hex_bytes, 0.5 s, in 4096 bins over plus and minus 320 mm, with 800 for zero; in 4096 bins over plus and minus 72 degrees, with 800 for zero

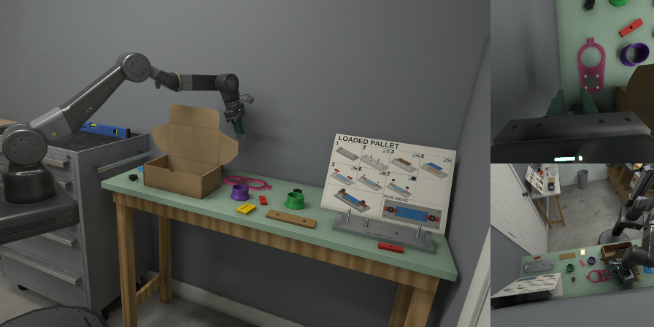R 0 309 1398, 30 95 11, -35 22 -91, 31. Base. Camera 1382, 2 30 95, 100 -7 0

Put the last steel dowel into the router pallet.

4D37D47D273F8647B2B6C800800800
